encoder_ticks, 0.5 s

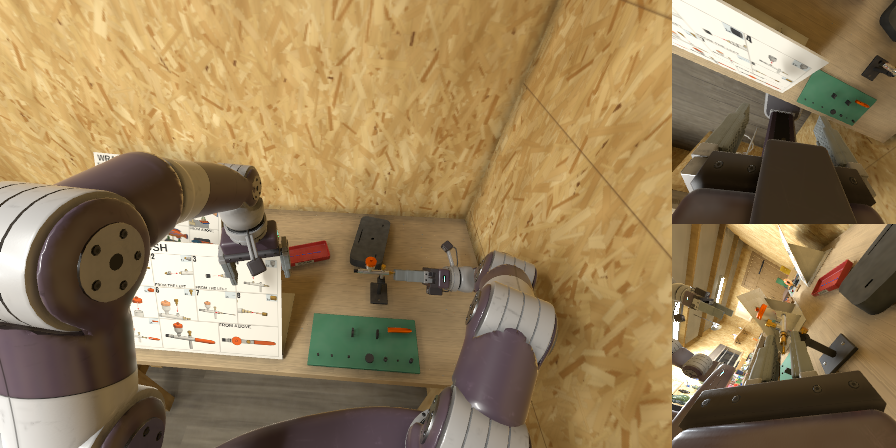R joints 40 72 34 44 -112 -102 -101, 471 -266 108, 25 97 0, 60 -15 -79, 20. L joints -19 15 5 107 0 54 19, 407 71 291, 0 0 -100, 0 -100 0, 94. Torso joints 793. Base. Camera 22 -16 810, 68 -12 -72, -17 -99 0
2498,2872,2432,2547,773,886,900,20,1837,2215,2104,3263,2048,2658,2259,94,793,0,0,2048

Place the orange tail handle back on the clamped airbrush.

2497,2794,2539,2482,763,913,349,25,1837,2214,2104,3265,2048,2657,2259,94,793,0,0,2048
